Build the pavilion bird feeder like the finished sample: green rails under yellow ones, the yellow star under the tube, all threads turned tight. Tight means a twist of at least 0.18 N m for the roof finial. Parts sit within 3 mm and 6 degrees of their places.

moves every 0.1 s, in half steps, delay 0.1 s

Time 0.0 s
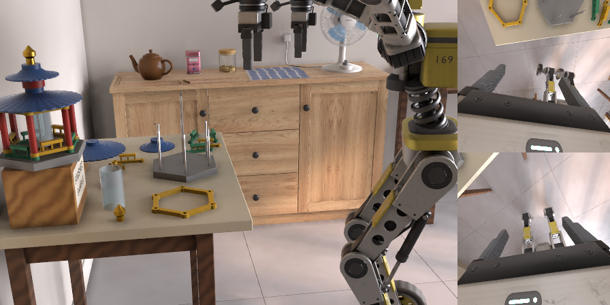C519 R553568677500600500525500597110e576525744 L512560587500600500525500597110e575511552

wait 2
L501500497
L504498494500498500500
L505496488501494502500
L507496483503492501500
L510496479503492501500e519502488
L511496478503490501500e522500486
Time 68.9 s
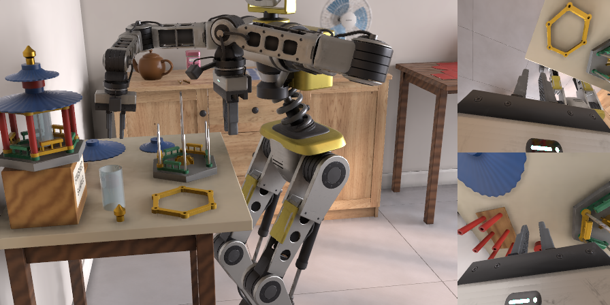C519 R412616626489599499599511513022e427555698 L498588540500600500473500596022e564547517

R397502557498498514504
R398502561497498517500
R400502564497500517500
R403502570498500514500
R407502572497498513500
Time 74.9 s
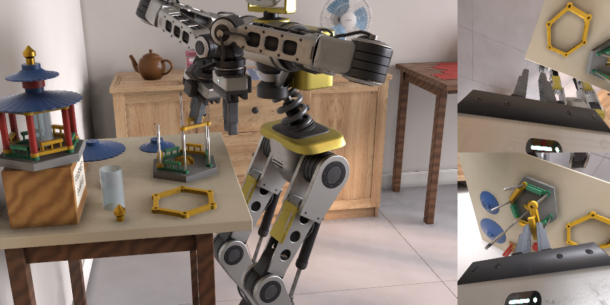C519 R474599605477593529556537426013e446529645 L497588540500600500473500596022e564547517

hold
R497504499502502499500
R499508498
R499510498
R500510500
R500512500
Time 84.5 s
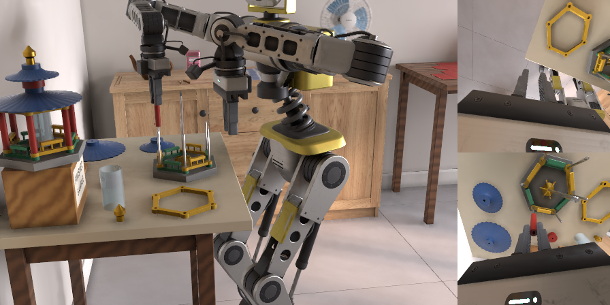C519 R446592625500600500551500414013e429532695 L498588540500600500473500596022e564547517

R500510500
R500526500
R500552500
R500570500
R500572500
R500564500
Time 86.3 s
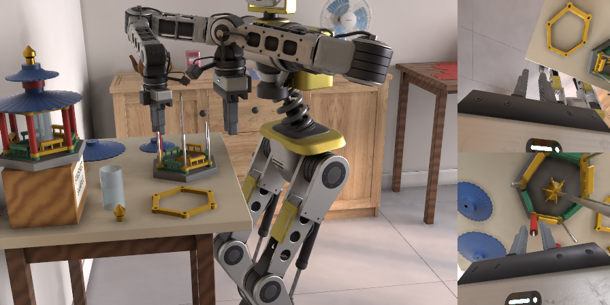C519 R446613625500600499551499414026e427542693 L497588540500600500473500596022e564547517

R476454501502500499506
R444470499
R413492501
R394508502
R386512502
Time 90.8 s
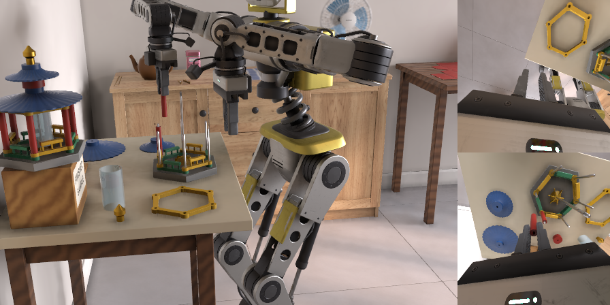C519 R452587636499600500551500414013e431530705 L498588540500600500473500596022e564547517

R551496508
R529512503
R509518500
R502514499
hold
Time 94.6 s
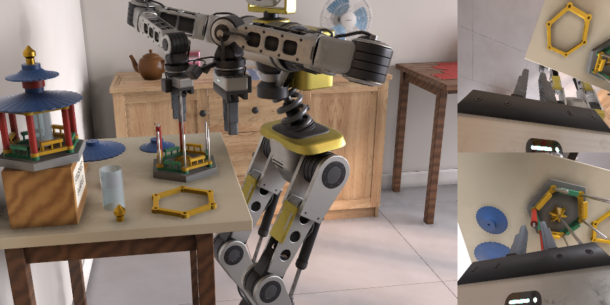C519 R459606636499600500552500414026e428537699 L498588540500600500473500596022e564547517

R403482486500478500505e504502525
R386498484500472500500e501508515
R380504485500466500500e498514505
R377508484500462500500e495518494
R377508484501462502500e493518481
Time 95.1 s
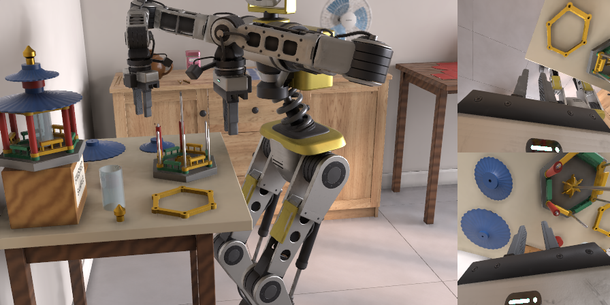C519 R432603632501600500571499430031e429538704 L498588540500600500473500596022e564547517

R378506481499462503500e493514472
R378506481499462503500
R378504481501462502500
R381504482501464502500
R391504484498470501500
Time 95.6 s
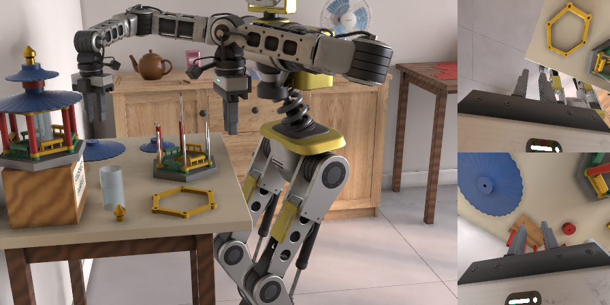C519 R399604628501600500591500458031e427542695 L498588540500600500473500596022e564547517

R401506485498476501500
R412514486501482502500
R427526485501488502500
R444532488499492503500
R467532492
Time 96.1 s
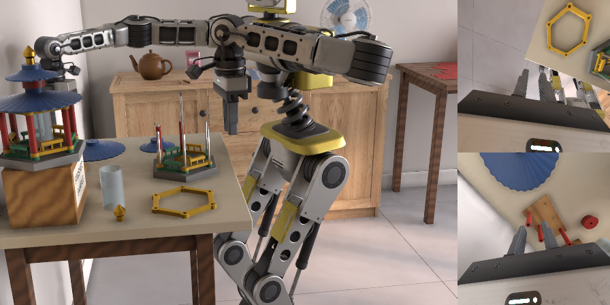C519 R375608625501600500597499474031e428548675 L497588540500600500473500596022e564547517

R487528496
R496516497
hold
hold
hold
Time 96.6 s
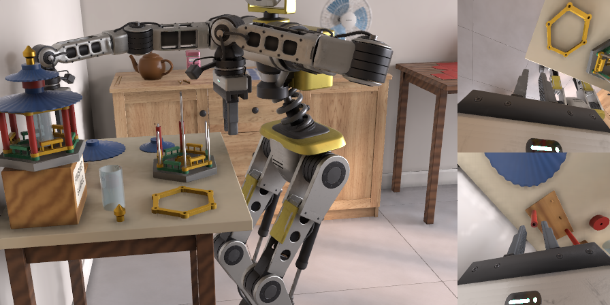C519 R372612624500600500597500475031e429553668 L497588540500600500473500596022e564547517

R500500500
R500504500
R500518500
R499534498
R499538498
R502532499
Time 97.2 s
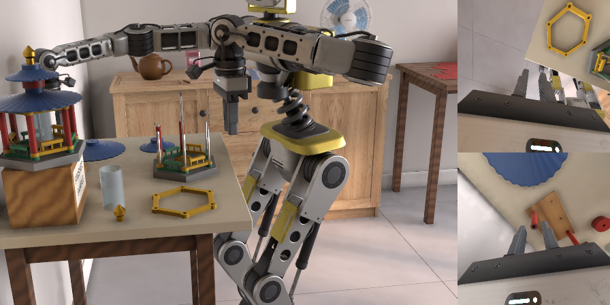C519 R372616624500600499597500475031e429555668 L498588540500600500473500596022e564547517

R500518500
R500508500502502499468
hold
R500500500500500500500
hold
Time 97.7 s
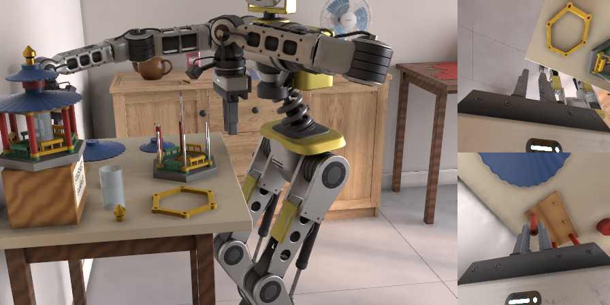C519 R372620624501600500597500475014e430557665 L498588540500600500473500596022e564547517

R500496500
R500484500
R502468499
R508452498
R522444495
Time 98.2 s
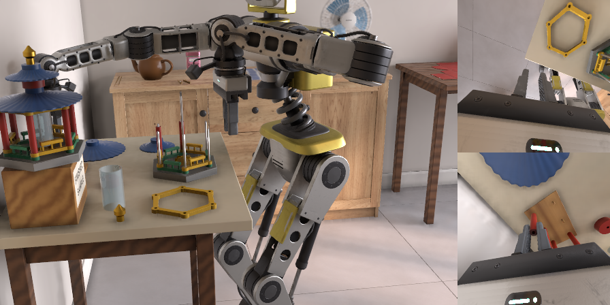C519 R372617624500600500597500475013e430555667 L497588540500600500473500596022e564547517

R548450489
R572462483
R590472479
R604476476e498466539
R613476474e501466529
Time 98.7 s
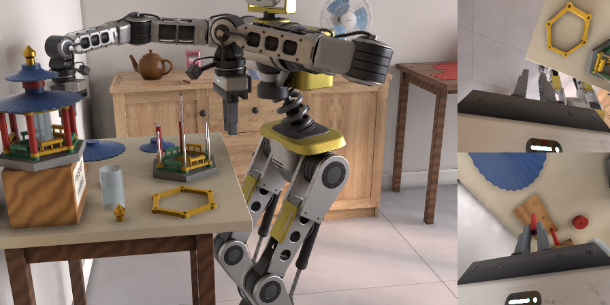C519 R387605620500600500597500475013e427546680 L497588540500600500473500596022e564547517

R616474472e503472519
R613468472
R612464472
R609456472
R608452474
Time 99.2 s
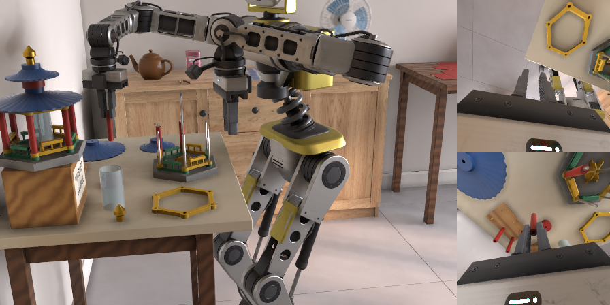C519 R417597613500600500597500475013e428538685 L497588540500600500473500596022e564547517

R602448475
R594448477
R578464481
R560486485
R538506490
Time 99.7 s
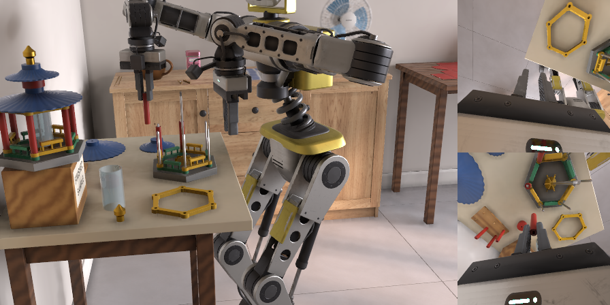C519 R443584607500600500597500475013e431529678 L498588540500600500473500596022e564547517

R516518496
R504520500
hold
hold
hold
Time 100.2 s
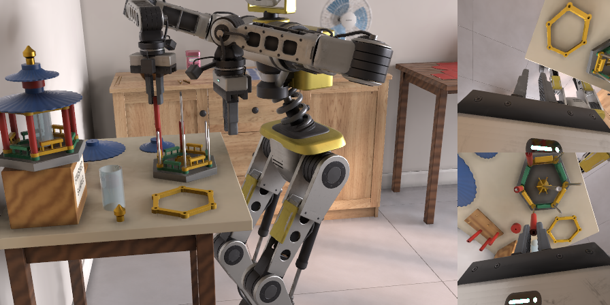C519 R448587606500600500597500475013e431530676 L497588540500600500473500596022e564547517

R499502498
R499508498499500503500
R499512498
R500512500
R500510500
R500512500
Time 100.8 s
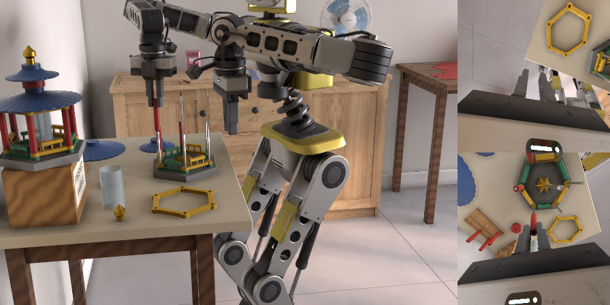C519 R448589606499600500597501475013e431531676 L498588540500600500473500596022e564547517

R500512500
R500510500
R500506500
hold
hold
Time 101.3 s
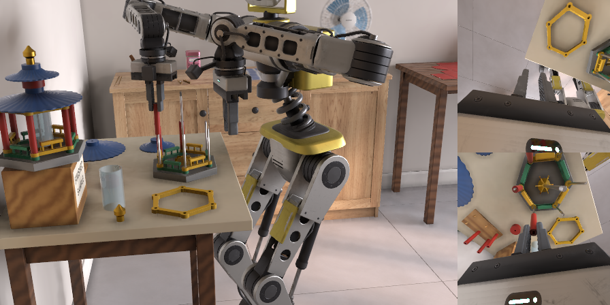C519 R448592606499600500597501475013e430532675 L498588540500600500473500596022e564547517

hold
R500512500
R500526500
R500550500
R500570500e495526491
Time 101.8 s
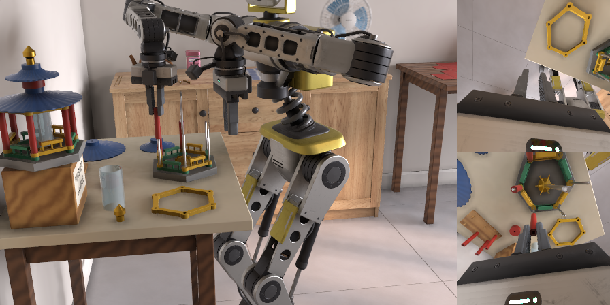C519 R448596606499600500597501475013e430533675 L498588540500600500473500596022e564547517

R500574500
R500564500
R500544500
R500528500
R500514500
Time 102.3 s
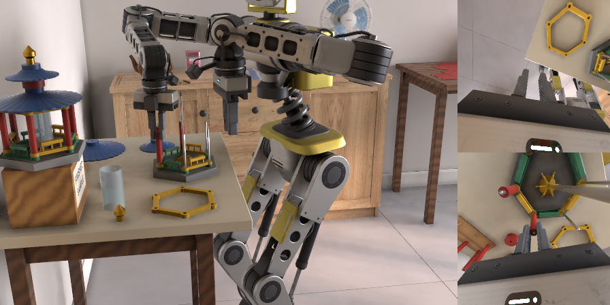C519 R448612606499600500597501475013e429541673 L497588540500600500473500596022e564547517

R500506500500500500513
R500502500
hold
hold
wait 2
R500486500
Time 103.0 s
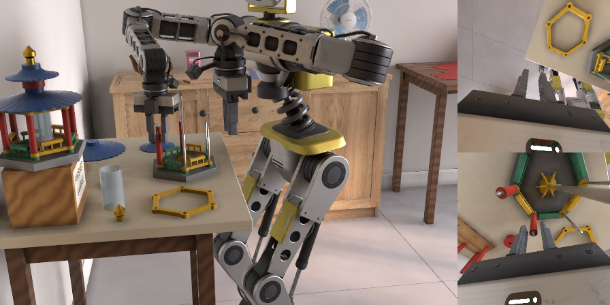C519 R448614606499600500597501475026e429542673 L497588540500600500473500596022e564547517

R497468499500498500500
R488452499502494499500
R474446497504486500505
R447458493509466500500
R422476488513444498500
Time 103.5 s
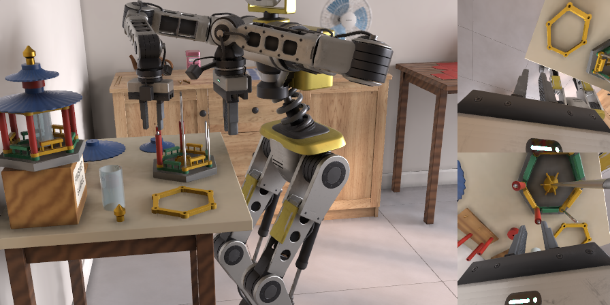C519 R444603605499600502599501483031e429538674 L498588540500600500473500596022e564547517

R410492487515430499500
R408498486517424503500
R406502487517422507500
R406504487516420510500
R406506487514420511500
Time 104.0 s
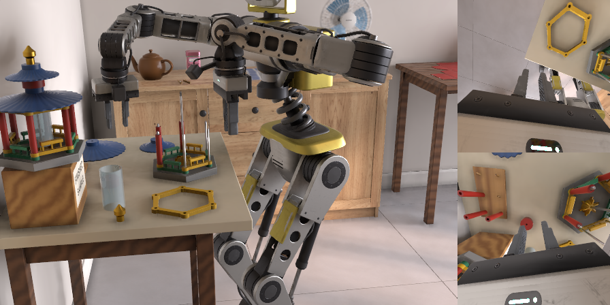C519 R419601602492599514588500548031e431540666 L498588540500600500473500596022e564547517

R407508485513422512500
R406512483512424514500
R410516481507430514500
R427526483505444513500
R447536489503460510500
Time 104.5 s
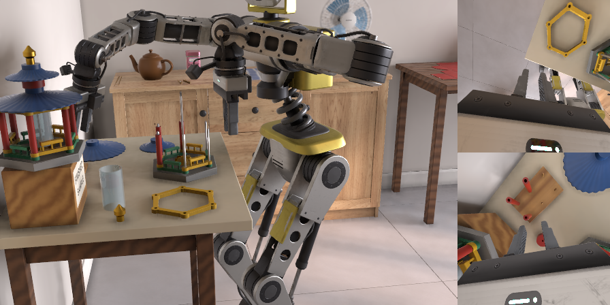C519 R395604598472595512539500592031e433543659 L498588540500600500473500596022e564547517

R470534493501478506500
R487528496
R496514497
R500506500500500500500
hold
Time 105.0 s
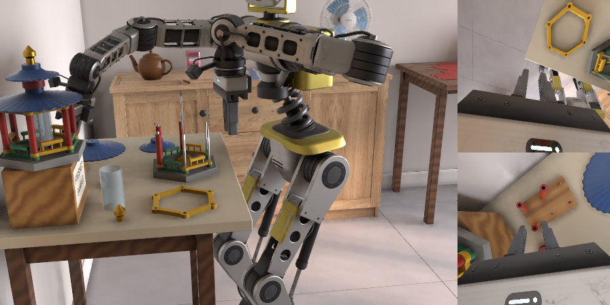C519 R389611596467594509525500597031e433548658 L498588540500600500473500596022e564547517

hold
R500516500
R500534500
R500538500
R500532500
R500520500
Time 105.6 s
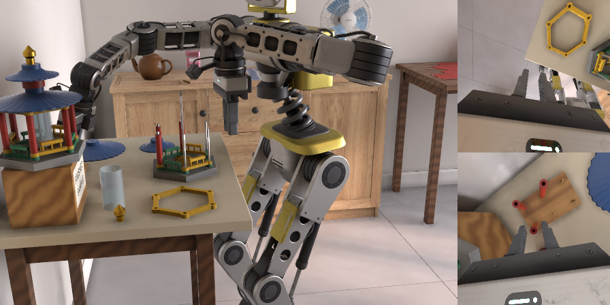C519 R389618596467594509525500597031e433551657 L497588540500600500473500596022e564547517

R500510500500498500468
hold
hold
hold
R502498499
R502486499
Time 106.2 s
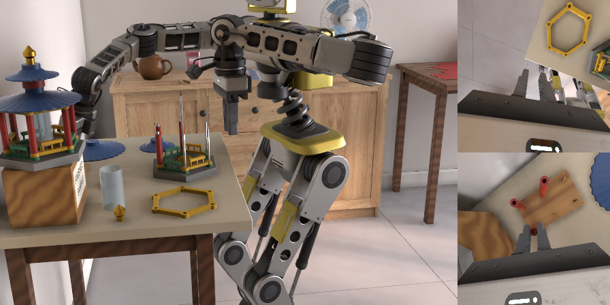C519 R389620596467594508524500597013e433552657 L498588540500600500473500596022e564547517

R502470499
R507450501
R518434504
R547426508
R575426511
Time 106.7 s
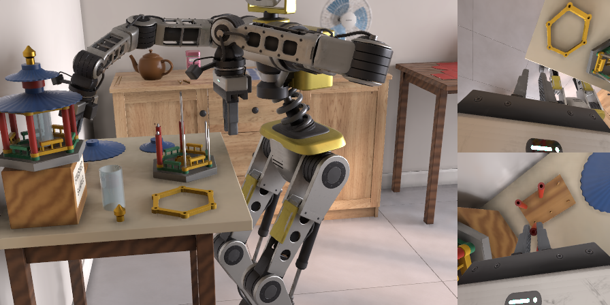C519 R392608597467594508524500597013e433546659 L497588540500600500473500596022e564547517

R593434515e499440534
R602442515
R609452516
R612458517
R612462517
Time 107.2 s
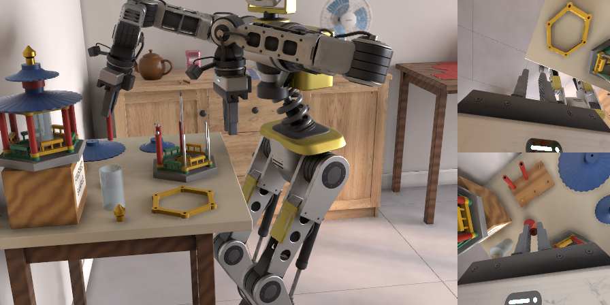C519 R419591601466594508524500597013e433532667 L498588540500600500473500596022e564547517

R612464517
R615468518
R616470517
R618474516e527464473
R618480516
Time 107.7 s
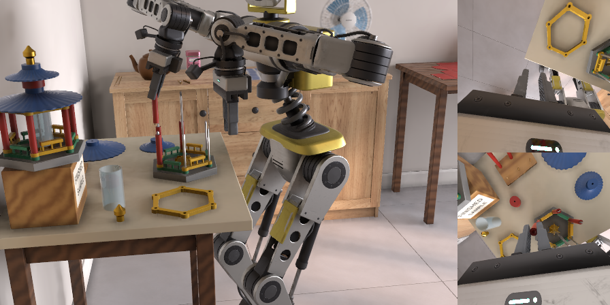C519 R449582606467594508524500597013e436523666 L497588540500600500473500596022e564547517

R616486517
R612496517
R594514513
R570530509
R538534503
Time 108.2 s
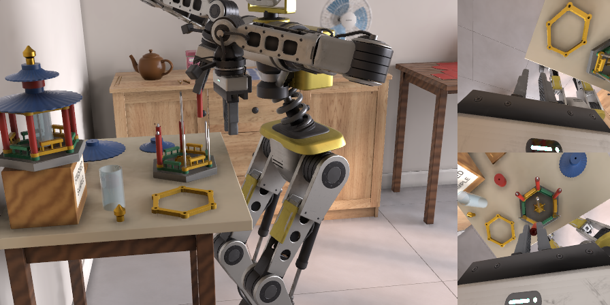C519 R478582610466594508524500597013e445517656 L498588540500600500473500596022e564547517

R512528501
R503516501
hold
hold
hold
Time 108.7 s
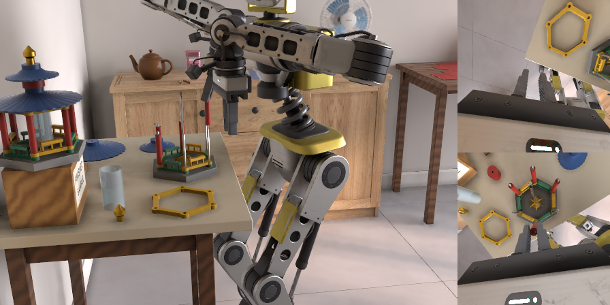C519 R481586610467594509524500597013e446518652 L498588540500600500473500596022e564547517

R497500499
R497504499
R497508499
R497512499498500501500
R499512498
R500512500
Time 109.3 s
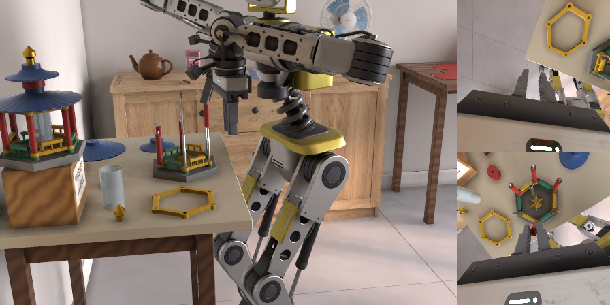C519 R480588610467594508525501597013e446519652 L498588540500600500473500596022e564547517

R500512500
R500512500
hold
R500502500
hold
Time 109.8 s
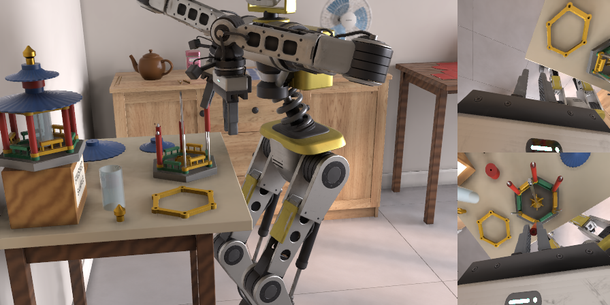C519 R480591610467594508525501597013e446520651 L498588540500600500473500596022e564547517

hold
R500512500
R500528500
R500550500
R500568500e503526479
R500572500
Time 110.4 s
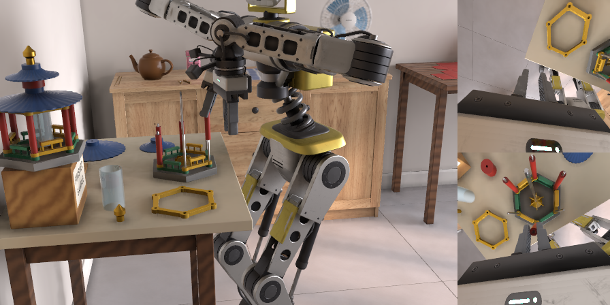C519 R480599610467594508525501597013e445523649 L498588540500600500473500596022e564547517

R500564500
R498546501500500500500
R497528499
R497514499
R497508499500500500513
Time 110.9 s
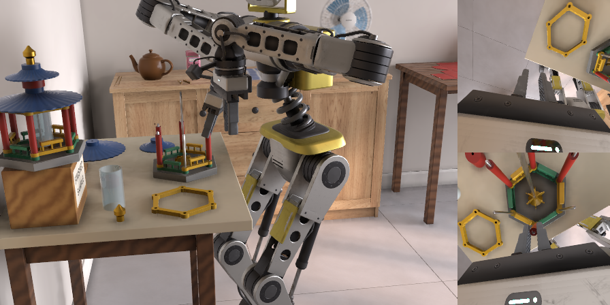C519 R480612610467594508525500597013e446530645 L498588540500600500473500596022e564547517

hold
hold
hold
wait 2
R500486500
R499470498
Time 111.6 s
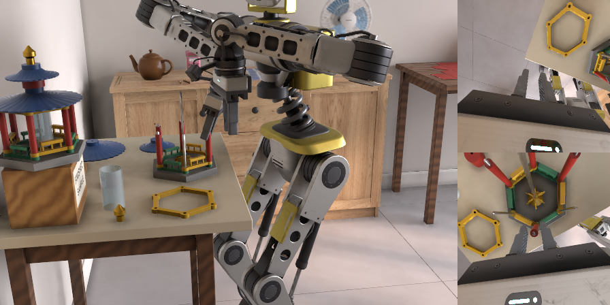C519 R480612610467594508525500597026e446530644 L497588540500600500473500596022e564547517

R491454496
R475446490
R444452479500498500500
R415468469500494500505
R394484468500492500500
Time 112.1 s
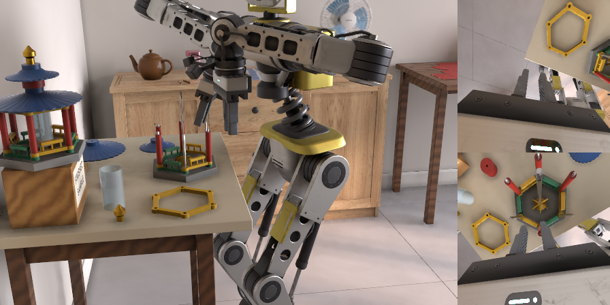C519 R474601607467594508524501597026e444525650 L498588540500600500473500596022e564547517

R387494472500492500500
R387500477500492500500
R386502479501490502500
R383504486501490502500
R384506492500490500500
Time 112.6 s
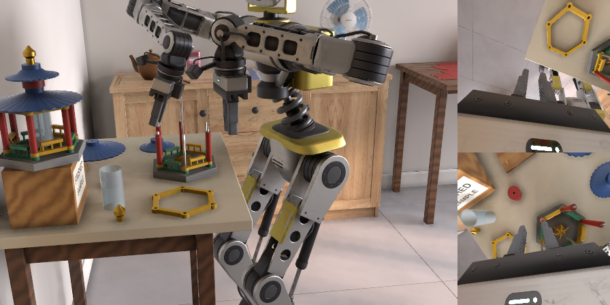C519 R444599600466594506516500599031e436528661 L498588540500600500473500596022e564547517

R385508498500490500500
R384508501498488501500e488514524
R384508505498488501500
R386506511501490502500
R387508517501492502500
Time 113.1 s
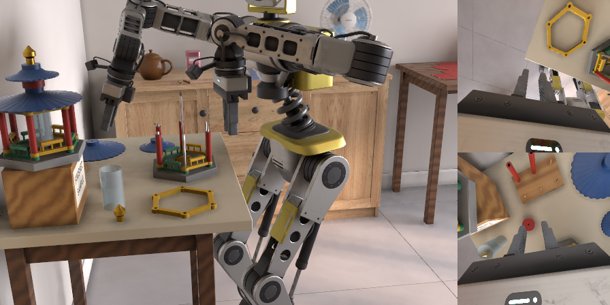C519 R412601599467594502507500600031e432534669 L498588540500600500473500596022e564547517

R387512521500492500500
R388516528500492500500
R396520530498494501500
R415526527499496503500
R438530523
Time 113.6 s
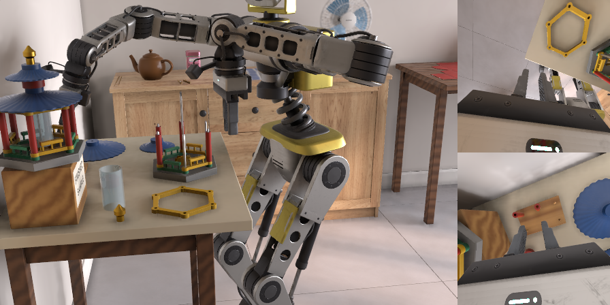C519 R382605606467594500500500600031e429542671 L497588540500600500473500596022e564547517

R464528514
R485522505
R497512499
R500504500500500500500
R500500500
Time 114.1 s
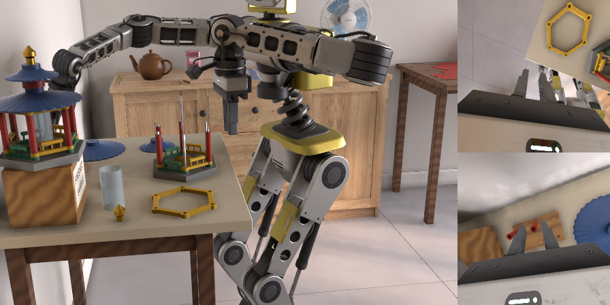C519 R373611610466594500499500600031e429547670 L497588540500600500473500596022e564547517

hold
R502502499
R503516496
R503532496
R501538497
R500532500
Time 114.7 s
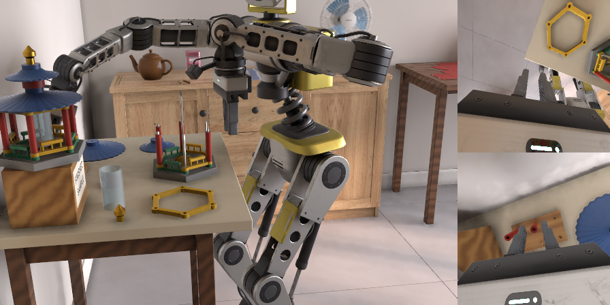C519 R373616609466594500499500600031e429549669 L498588540500600500473500596022e564547517

R500520500
R500508500500500500468
R500502500
hold
hold
R500498500
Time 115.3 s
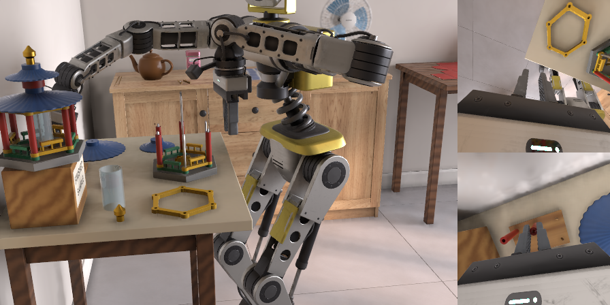C519 R373620609466594500499500600013e429551669 L498588540500600500473500596022e564547517

R500486500
R502470499
R509450500
R521436505500502500500
R548430511500510500500
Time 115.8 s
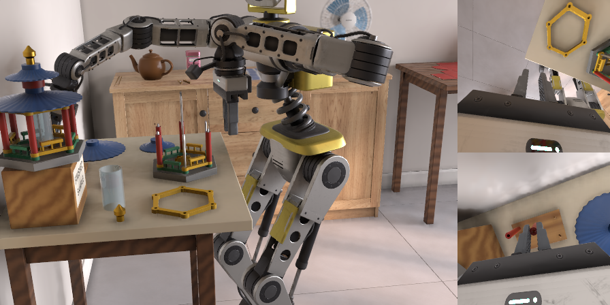C519 R374612609466594500499500600013e429548670 L497588540500600500473500596022e564547517

R580434516500516500500
R599444519500522500500
R607454522501526497500e509444531
R610462523501528497500
R613466523501528497500
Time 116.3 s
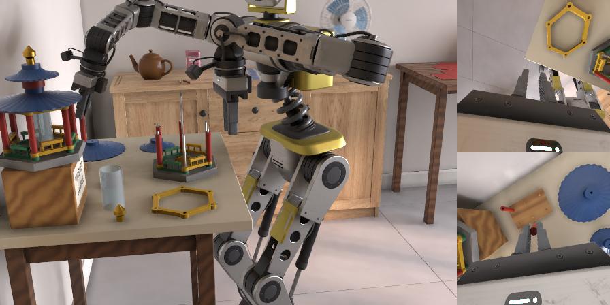C519 R398596614466594506517500599013e429533680 L497588540500600500473500596022e564547517

R615468523502530499500
R616468524502532499500
R616470524499532498500
R615472523499530498500
R616474522501530497500e521462480
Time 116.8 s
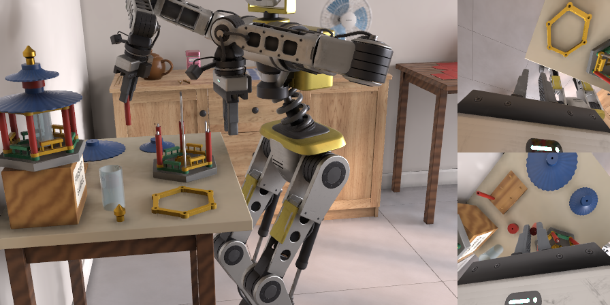C519 R428587620469594514544501590013e433523683 L498588540500600500473500596022e564547517

R619474522502530499500
R619476522502528499500
R619480522501526497500
R616486522501522497500
R614494521501518497500e534466460
